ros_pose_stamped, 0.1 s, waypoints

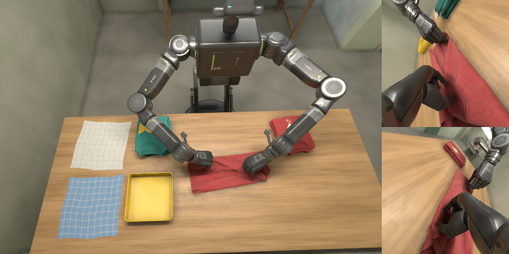R 497 -119 20, 10 3 -99, -12 99 2, 17, tips 15 25 124, 15 69 125, 6 44 75, -9 40 66, -21 39 60. L 546 111 36, 28 4 -96, -14 99 0, 17, tips 15 -25 124, 16 -69 125, 7 -44 74, -10 -40 66, -21 -39 60. Base. Camera 782 -191 1074, -42 1 -91, 3 100 -1
right_pose: {position: {x: 0.4965, y: -0.1189, z: 0.0202}, orientation: {x: -0.060, y: 0.997, z: 0.012, w: 0.053}}
right_gripper: {position: 0.0168}
right_thumb: {thumb_x: 0.0153, thumb_y: 0.0247, thumb_z: 0.1241}
right_index: {index_x: 0.0154, index_y: 0.0694, index_z: 0.1252}
right_middle: {middle_x: 0.0064, middle_y: 0.0436, middle_z: 0.0746}
right_ring: {ring_x: -0.0095, ring_y: 0.0400, ring_z: 0.0664}
right_little: {little_x: -0.0213, little_y: 0.0390, little_z: 0.0599}
left_pose: {position: {x: 0.5460, y: 0.1114, z: 0.0357}, orientation: {x: -0.071, y: 0.987, z: 0.010, w: 0.142}}
left_gripper: {position: 0.0168}
left_thumb: {thumb_x: 0.0154, thumb_y: -0.0246, thumb_z: 0.1238}
left_index: {index_x: 0.0156, index_y: -0.0689, index_z: 0.1251}
left_middle: {middle_x: 0.0066, middle_y: -0.0440, middle_z: 0.0743}
left_ring: {ring_x: -0.0099, ring_y: -0.0401, ring_z: 0.0660}
left_little: {little_x: -0.0215, little_y: -0.0395, little_z: 0.0597}
base: {forward: 0.0000, left: 0.0000, turn_left: 0.000}

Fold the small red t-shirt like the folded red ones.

right_pose: {position: {x: 0.4961, y: -0.1195, z: 0.0204}, orientation: {x: -0.060, y: 0.997, z: 0.012, w: 0.057}}
right_gripper: {position: 0.0164}
right_thumb: {thumb_x: 0.0154, thumb_y: 0.0246, thumb_z: 0.1241}
right_index: {index_x: 0.0153, index_y: 0.0695, index_z: 0.1252}
right_middle: {middle_x: 0.0063, middle_y: 0.0436, middle_z: 0.0749}
right_ring: {ring_x: -0.0095, ring_y: 0.0400, ring_z: 0.0660}
right_little: {little_x: -0.0210, little_y: 0.0388, little_z: 0.0602}
left_pose: {position: {x: 0.5721, y: 0.1145, z: 0.0357}, orientation: {x: -0.070, y: 0.991, z: 0.008, w: 0.112}}
left_gripper: {position: 0.0163}
left_thumb: {thumb_x: 0.0154, thumb_y: -0.0251, thumb_z: 0.1240}
left_index: {index_x: 0.0155, index_y: -0.0690, index_z: 0.1251}
left_middle: {middle_x: 0.0065, middle_y: -0.0430, middle_z: 0.0738}
left_ring: {ring_x: -0.0099, ring_y: -0.0401, ring_z: 0.0664}
left_little: {little_x: -0.0209, little_y: -0.0397, little_z: 0.0595}
base: {forward: 0.0004, left: 0.0000, turn_left: 0.000}
